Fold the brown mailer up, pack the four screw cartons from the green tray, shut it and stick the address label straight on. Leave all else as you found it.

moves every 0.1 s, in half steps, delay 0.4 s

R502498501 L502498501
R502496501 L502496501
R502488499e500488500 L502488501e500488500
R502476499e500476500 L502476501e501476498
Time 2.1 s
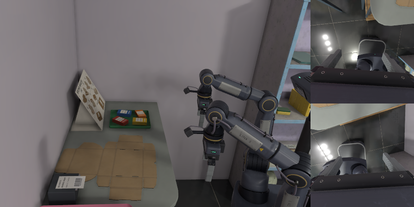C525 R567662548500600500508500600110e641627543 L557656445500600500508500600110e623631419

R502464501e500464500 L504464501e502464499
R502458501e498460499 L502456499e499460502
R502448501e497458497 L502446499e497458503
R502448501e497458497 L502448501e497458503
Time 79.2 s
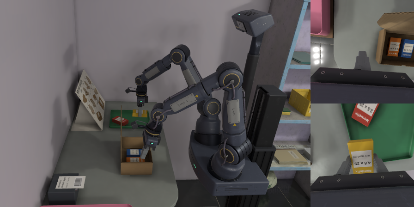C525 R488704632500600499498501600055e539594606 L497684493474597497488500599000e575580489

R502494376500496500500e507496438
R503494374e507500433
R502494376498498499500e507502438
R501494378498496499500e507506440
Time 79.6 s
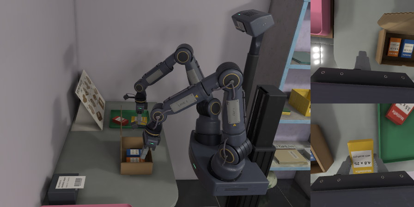C525 R488703606500600500496500600055e543590594 L497684493474597497488500599000e575580489

R502494376
R503494378500496500500
R501494378
R501494378
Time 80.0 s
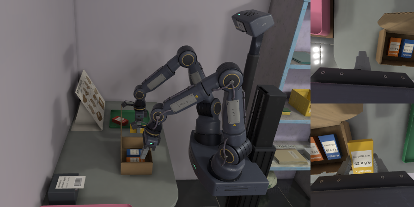C525 R488702579500600500494500600055e545589581 L497684493474597497488500599000e575581489

R502494376499496502500
R504496385
R502496428
R500498477
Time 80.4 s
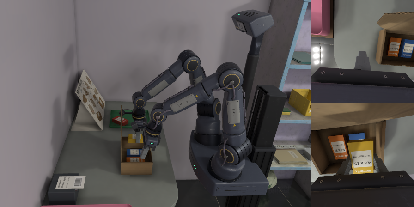C525 R488701553500600500492500600055e547591568 L497684493474597497488500599000e575581489

R500498500498500499500
hold
hold
hold
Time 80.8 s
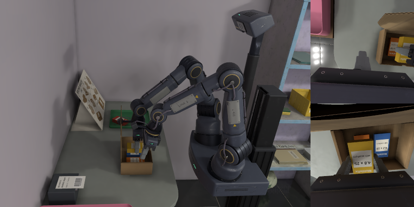C525 R489700533500600501490499599055e548595556 L497684492474597497488500599000e575581489

R503498503
R503516503
R501550502e481522480
R501570502e472532475
R501566504e471530479
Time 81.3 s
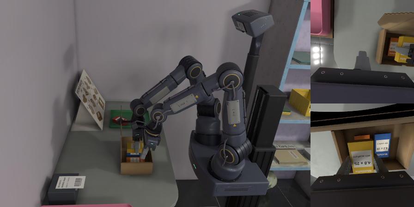C525 R489701534500600500490500599055e548595556 L497684493474597497488500599000e575581489

R501550502
R501532502
R502518501500500500511
R502506501
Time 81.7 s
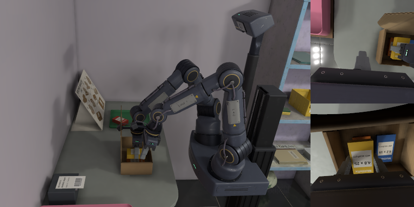C525 R489711534500600500490500599055e544599553 L497684493474597497488500599000e575581489

hold
hold
hold
hold
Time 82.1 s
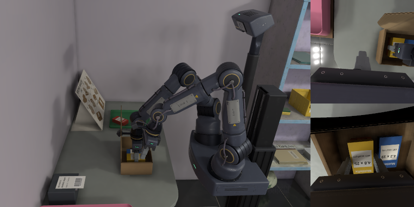C525 R489718534500600500490500599055e541603551 L497684493474597497488500599000e575580489

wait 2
R502472501
R501422502
R502400523499504502500
R500414560499510502500
R498450593500514500503
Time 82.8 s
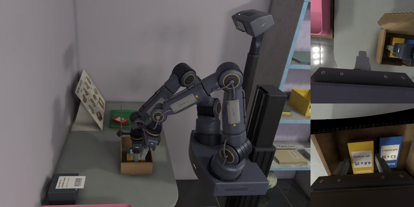C525 R489718534500600500490500599066e541603551 L497684493474597497488500599000e575580489

R495478613501518498500
R494492623501520498500
R494496625500520500500e492490552
R490498624500520500504e489496547
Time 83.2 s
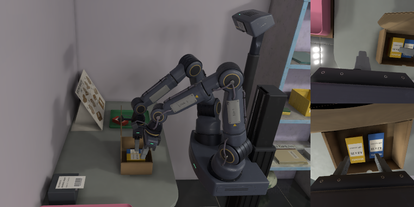C525 R488700542499600500495500600066e548594559 L497684493474597497488500599000e575580489

R486502623500522500500
R478506621500522500500
R470510620502522501500
R461512616502520501500
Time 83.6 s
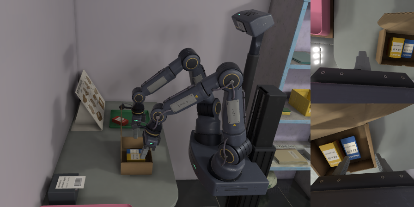C525 R486698568500600499509501600070e547590571 L497684493474597497488500599000e575580489

R454516612500520500500
R450520609500520500500
R446522609502520501500
R445520607502520501500e440556537
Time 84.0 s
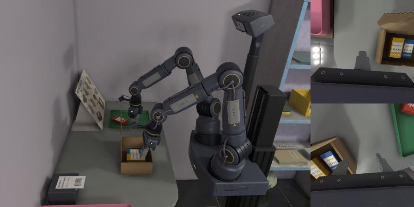C525 R481700593500600499525501597070e542591581 L497684493474597497488500599000e575581488

R445520605500520500500e440562541
R445522605499520502500
R442522608501520502500
R458518584501516502500
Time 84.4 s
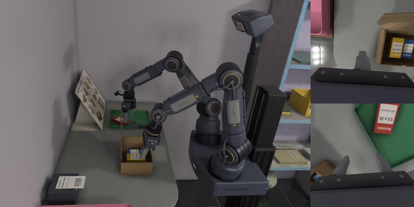C525 R469705616500600500538500592070e530599591 L497684493474597497488500599000e575581488

R480508540
R496498505
R501496496
hold
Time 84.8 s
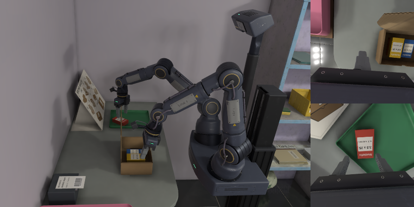C525 R457709639500600500551500586070e518613601 L497684493474597497488500599000e575580489

R501520498
R501556498
R501572496
R502556499
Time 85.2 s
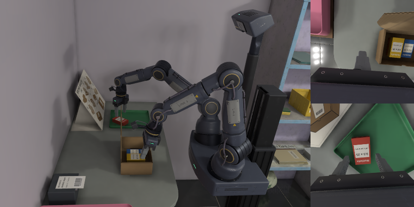C525 R456710641500600500553501585070e516617604 L497684493474597497488500599000e575580489

R502528499500500500470
R502510499
hold
hold
